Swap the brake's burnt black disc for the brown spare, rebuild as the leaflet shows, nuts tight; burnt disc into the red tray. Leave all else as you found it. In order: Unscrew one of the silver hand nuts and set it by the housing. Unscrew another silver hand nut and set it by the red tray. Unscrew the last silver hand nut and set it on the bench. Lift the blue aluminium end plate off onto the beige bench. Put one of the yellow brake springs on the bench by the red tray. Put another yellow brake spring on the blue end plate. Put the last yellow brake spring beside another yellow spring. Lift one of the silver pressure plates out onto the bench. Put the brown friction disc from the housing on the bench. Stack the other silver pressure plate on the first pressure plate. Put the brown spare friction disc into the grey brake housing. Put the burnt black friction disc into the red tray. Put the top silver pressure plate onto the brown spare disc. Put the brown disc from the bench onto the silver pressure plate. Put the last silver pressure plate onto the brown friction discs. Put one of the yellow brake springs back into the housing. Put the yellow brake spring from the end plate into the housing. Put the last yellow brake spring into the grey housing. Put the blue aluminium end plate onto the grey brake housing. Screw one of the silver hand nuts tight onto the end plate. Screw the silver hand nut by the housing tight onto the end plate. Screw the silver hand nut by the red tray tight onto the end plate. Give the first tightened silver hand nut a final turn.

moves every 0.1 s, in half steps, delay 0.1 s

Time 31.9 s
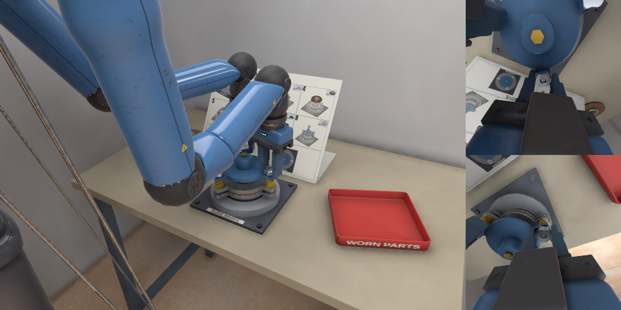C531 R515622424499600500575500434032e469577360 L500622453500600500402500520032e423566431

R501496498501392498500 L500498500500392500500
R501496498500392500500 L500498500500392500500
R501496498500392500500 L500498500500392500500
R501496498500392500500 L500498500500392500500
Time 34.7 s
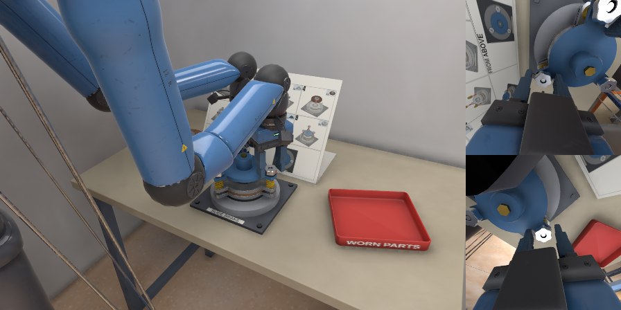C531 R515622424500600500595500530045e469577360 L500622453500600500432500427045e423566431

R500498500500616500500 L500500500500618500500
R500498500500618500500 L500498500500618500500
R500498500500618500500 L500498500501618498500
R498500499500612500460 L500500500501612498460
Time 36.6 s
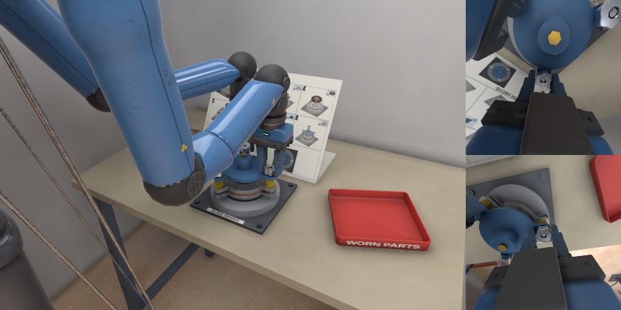C531 R515622424500600500590500456033e469577360 L500622453500600500400500494033e423566431

R501498498500390500500 L500500500500390500500
R501498498500390500500 L500500500500390500500
R501498498500390500500 L500500500500390500500
R501498498500390500500 L500500500500390500500
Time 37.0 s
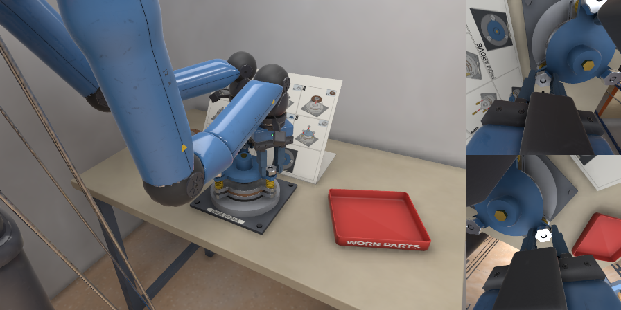C531 R515622424500600500593500538033e469577360 L499622453500600500438500421033e423566431

R501498498500390500500 L500500500500390500500
R501498498500392500500 L500500500500390500500
R501498498500390500500 L502500501500390500500
R501498498498390499500 L502500501500390500500
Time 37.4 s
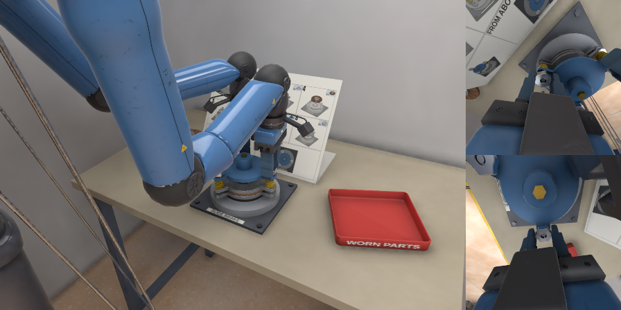C531 R515621424500600500534500594033e469577360 L499622453500600500517500401033e423566431

R501498498498390499500 L502500501500390500500
R501498498500398500512 L502500501500398500512
R501498498500438500500 L502500501500438500500
R501498498498478499500 L502500501500478500500
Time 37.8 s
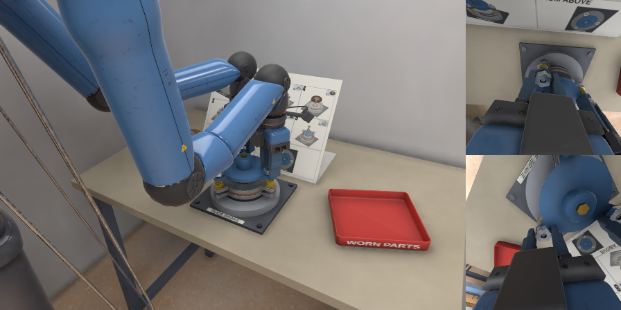C531 R515621424500600500455500589033e469577360 L500622453500600500583500444033e423566431

hold
R500500500500508500500 L500500500500508500500
R500500500500550500500 L498500499500550500500
R498500499500594500500 L498500499500594500500
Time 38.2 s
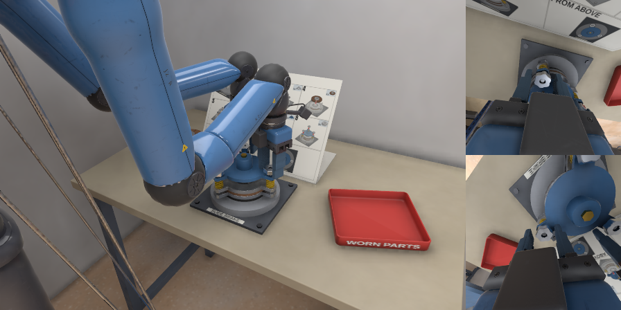C531 R515621424500600500448500586045e469577360 L500622453500600500587500451045e423566431

R497500501500614500500 L498498499500614500500
R499500502500618500500 L500498500500618500500
R500500500500618500500 L500500500500618500500
R501498498500618500500 L500500500500618500500
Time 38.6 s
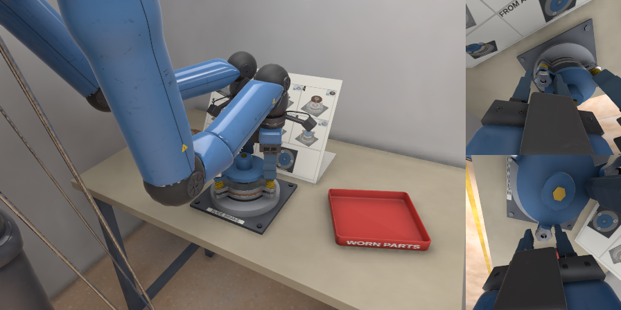C531 R515621424500600500525500597045e469577360 L500622453500600500526500403045e423566431

R500498500500616500500 L500500500500618500500
R500500500500616500500 L500498500500616500500
R500500500500618500500 L500498500500616500500
R498500499500618500500 L500500500500618500500
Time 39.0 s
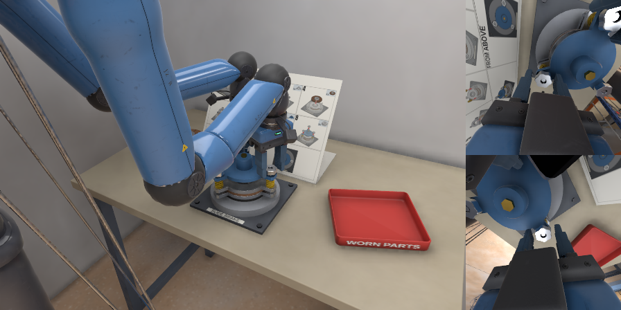C531 R515621424500600500591500541045e469577360 L500622453500600500441500419045e423566431

R500500500500618500500 L500500500500618500500
R500500500500618500500 L498500499500618500500
R500498500500618500500 L498500499500618500500
R498498499500612500460 L500500500500612500460
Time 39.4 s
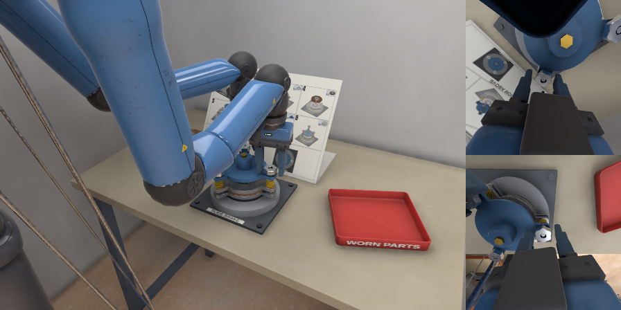C531 R515621424500600500589500454045e469577360 L500622453500600500400500496045e423566431

R500500500500590500460 L500498500500590500460
R500500500500564500460 L500498500501564498460
R500498500500534500460 L500500500501534498460
L500500500500510500500
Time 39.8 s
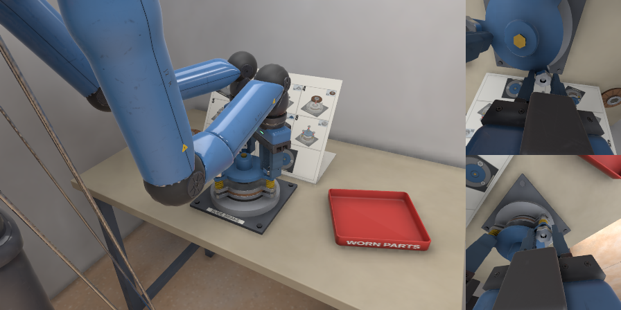C531 R515621424500600500539500408034e469577360 L500622453500600500421500561034e423566431

hold
hold
hold
hold
R500498500500454500500 L500500500500454500500
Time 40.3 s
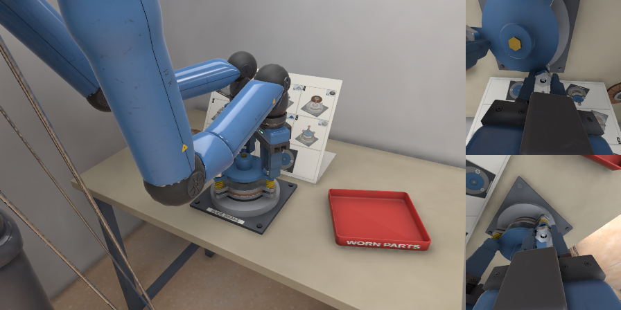C531 R515621424500600500535500406033e469577360 L500622453500600500423500564033e423566431

R501498498500406500500 L500500500500408500500
R501498498500392500500 L500500500500392500500
R501498498500392500500 L500500500500390500500
R501498498500390500500 L500500500500390500500
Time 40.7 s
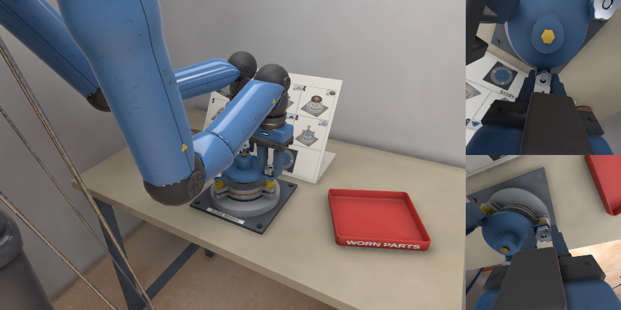C531 R515621424500600500585500447033e469577360 L500621453500600500400500504033e423566431

R501498498500390500500 L500500500500390500500
R501498498500390500500 L500500500500390500500
R501498498500390500500 L500500500500390500500
R501498498500390500500 L501500498500390500500
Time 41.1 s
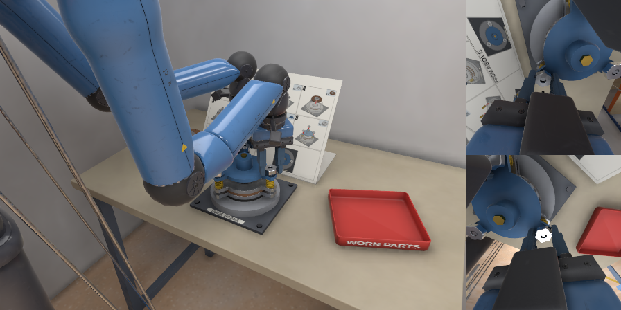C531 R515621424500600500596500528033e469577360 L499621453500600500430500428033e423566431

R501498498500392500500 L503500499500392500500
R501498498500390500500 L502500501500390500500
R501498498500390500500 L502500501500390500500
R501498498500390500500 L502500501500390500500
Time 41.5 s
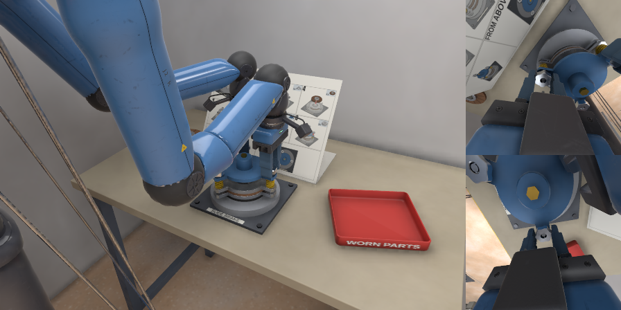C531 R515621424500600500543500590033e469577360 L499621453500600500507500400033e423566431

R501498498500390500500 L502500501500390500500
R501498498500390500500 L502500501500390500500
R501498498500398500512 L502500501500398500512
R501498498500438500500 L502500501500436500500
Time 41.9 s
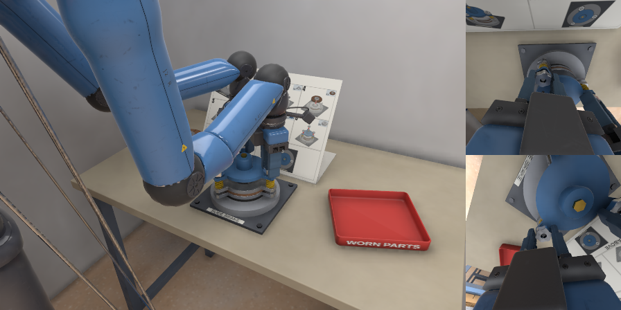C531 R515621424500600500463500593033e469577360 L499621453500600500578500437033e423566431

R501498498500478500500
hold
hold
hold
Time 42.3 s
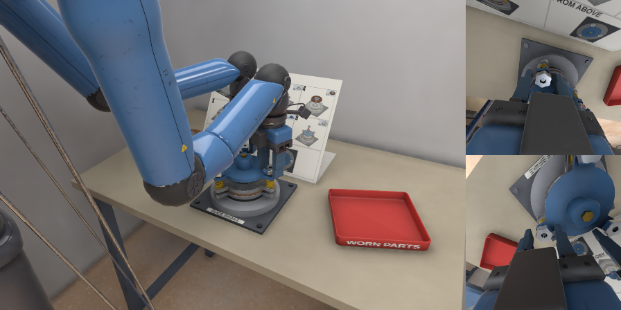C531 R515621424500600500446500584045e469577360 L500621453500600500588500453045e423566431

R499500502500510500500 L500500500500508500500
R497500501500550500500 L500500500500550500500
R498500499500594500500 L500498500500594500500
R500500500500614500500 L498498499500614500500
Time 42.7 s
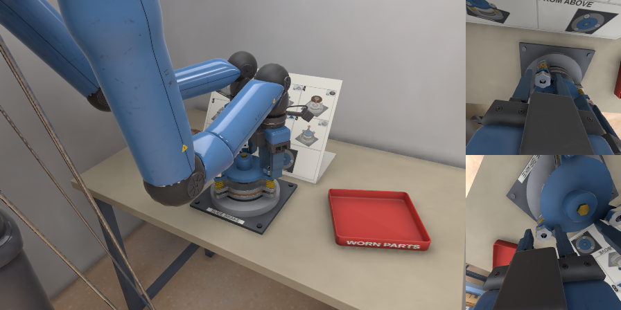C531 R515621424500600500461500592045e469577360 L500622453500600500579500439045e423566431

R500498500500618500500 L498500499500618500500
R500498500500618500500 L500500500500618500500
R500500500500618500500 L500500500500618500500
R500500500500618500500 L500500500500618500500
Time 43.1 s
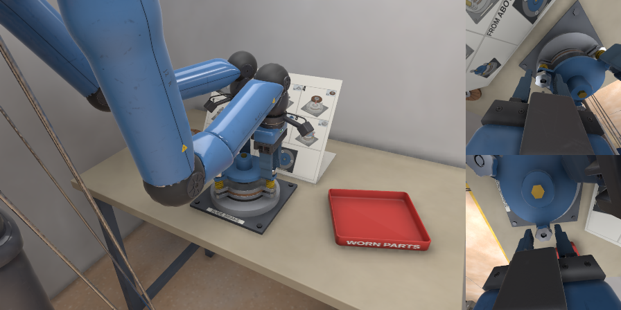C531 R515621424500600500556500583045e469577360 L500621453500600500492500400045e423566431

R500500500500616500500 L500500500500616500500
R500500500500618500500 L500498500500618500500
R500500500500618500500 L498498499500618500500
R500498500500618500500 L498500499500618500500
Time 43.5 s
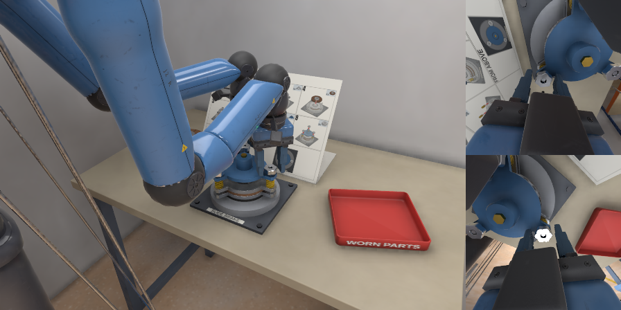C531 R515621424500600500600500508045e469577360 L500621453500600500417500444045e423566431

R498498499500616500500 L500500500500618500500
R498500499502618501500 L500500500500618500500
R500500500502614501460 L500500500501612498460
R500500500500592500460 L500500500500590500460
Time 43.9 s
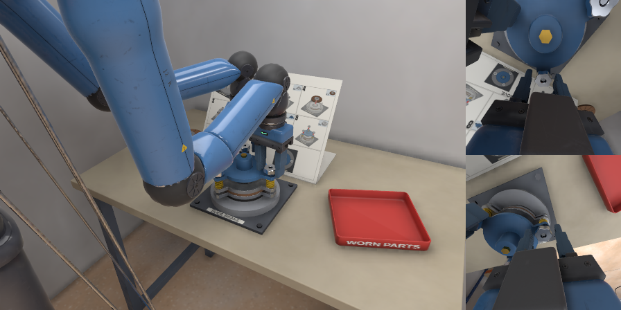C531 R515621424500600500576500436045e469577360 L500621453499600500402499519045e423566431

R500498500500562500460 L500498500500564500460
R500498500500532500500 L500498500500534500500
L498500499500510500465
R500500500500502500467
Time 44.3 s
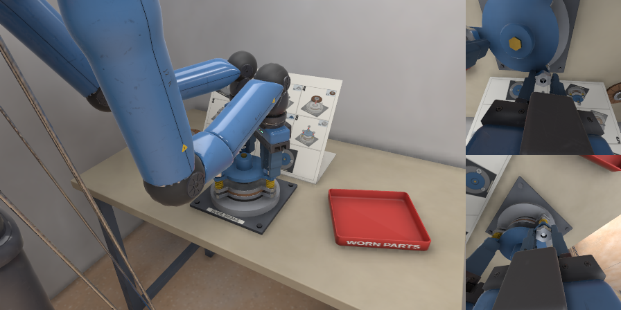C531 R515621424500600500535500406033e469577360 L500621453500600500424500564033e423566431

hold
L500500500
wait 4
R501502498
hold
hold
R501502498500454500500 L500500500500454500500
R501502498500406500500 L500500500500406500500
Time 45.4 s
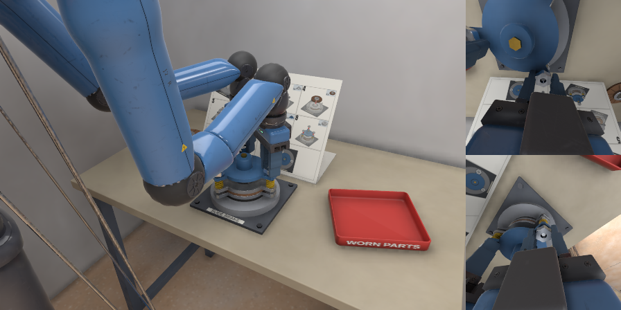C531 R515621424500600500535500406032e469577360 L500621453500600500423500564032e423566431

R501502498500390500500 L500500500500392500500
R501502498500390500500 L500500500500392500500
R501502498500390500500 L500500500500390500500
R501502498500388500500 L500500500500390500500
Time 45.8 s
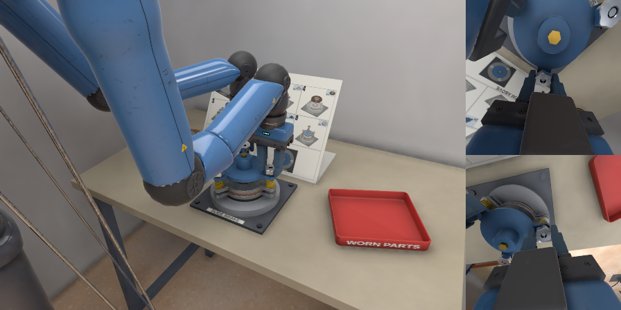C531 R515621424500600500590500456032e469577360 L500621453500600500400500494032e423566431

R501502498500388500500 L500500500500390500500
R501502498500390500500 L500500500500390500500
R501502498500390500500 L500500500500390500500
R501502498500390500500 L502500501500390500500
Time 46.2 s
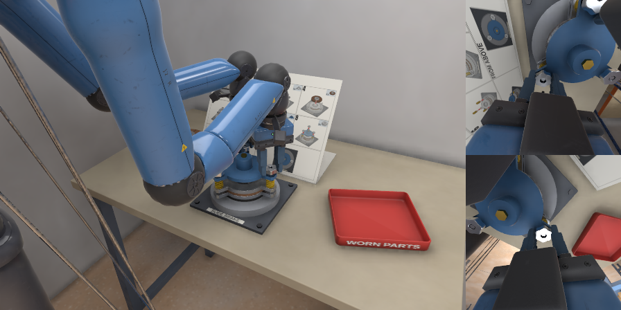C531 R515621424500600500593500537032e469577360 L499621453500600500438500421032e423566431

R501502498500388500500 L502500501500390500500
R501502498500388500500 L502500501500390500500
R501502498500388500500 L502500501500390500500
R501502498500390500500 L502500501500390500500
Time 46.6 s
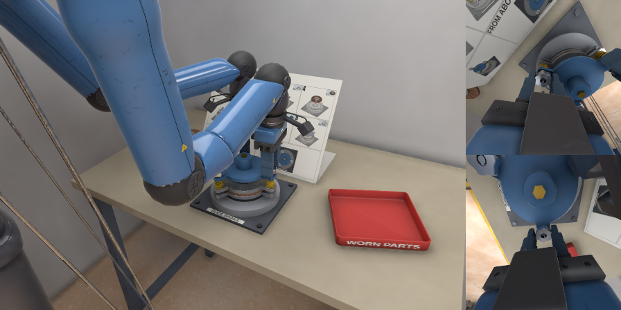C531 R515621424500600500534500594032e469577360 L499621453500600500517500401032e423566431

R501502498500390500500 L502500501500390500500
R501502498501396498513 L502500501500398500513
R501502498500434500500 L502500501500438500500
L502500501500478500500
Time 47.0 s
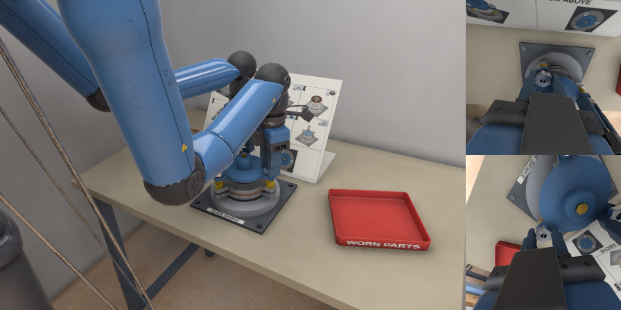C531 R515621424500600500455500589032e469577360 L499621453500600500583500445032e423566431

R501502498500496500500
hold
hold
R500500500500508500500 L498498499500510500500
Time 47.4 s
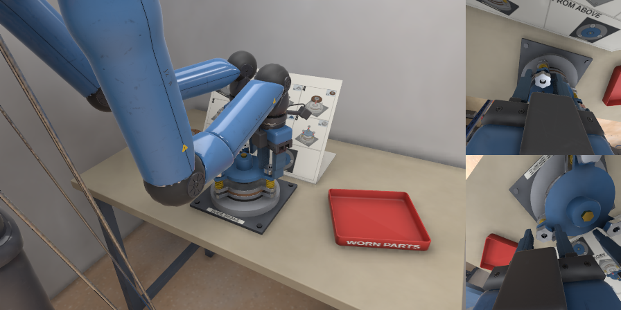C531 R515621424500600500446500584045e469577360 L500621453500600500588500453045e423566431

R500500500500550500500 L498498499500550500500
R500498500500594500500 L500500500500594500500
R500498500500612500500 L500500500500614500500
R500500500500616500500 L500500500500616500500
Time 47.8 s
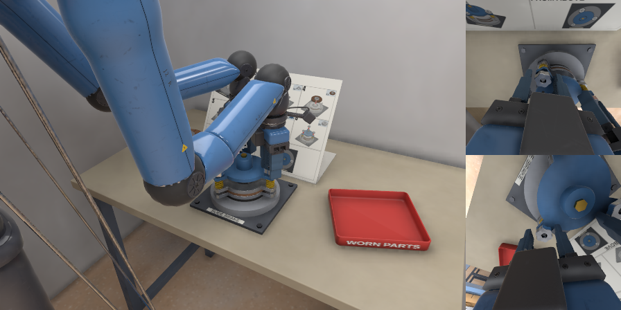C531 R515621424500600500481500598045e469577360 L500621453500600500565500424045e423566431

R500500500500618500500 L500500500500618500500
R498500499500618500500 L500500500500618500500
R498500499500618500500 L500500500501618498500
R499500502500618500500 L500500500501618498500
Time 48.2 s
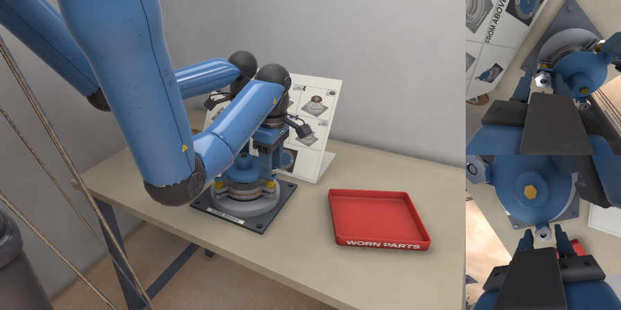C531 R515621424500600500556500583045e469577360 L500621453500600500492499400045e423566431

R499498502500618500500 L498498499500616500500
R500498500500618500500 L500498500500616500500
R501500498500616500500 L500500500500618500500
R500500500499616502500 L500500500500618500500
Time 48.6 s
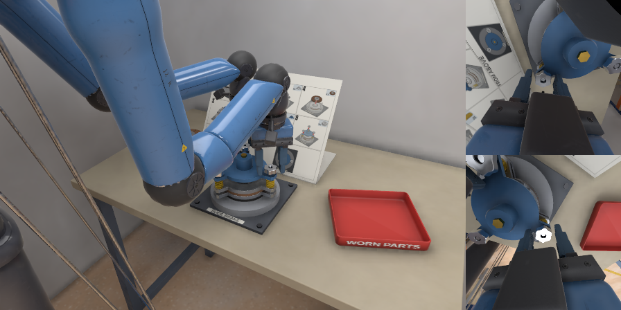C531 R515621424500600500600500497045e469577360 L500621453500600500412500453045e423566431

R500500500500618500500 L500500500500618500500
R500500500500614500460 L500500500500612500460
R498500499500590500460 L500500500501590498460
R500498500500562500460 L498498499501564498460
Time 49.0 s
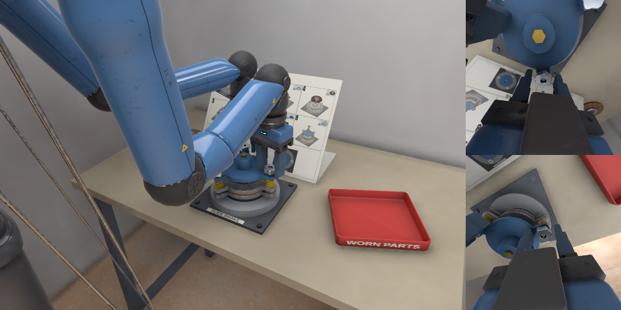C531 R515621424500600500561500421045e469577360 L500621453500600500408500539045e423566431

R500498500500534500500 L498498499500534500500
R500500500500512500460 L500500500500510500467
R499500497500502500490
R499500497500500500490
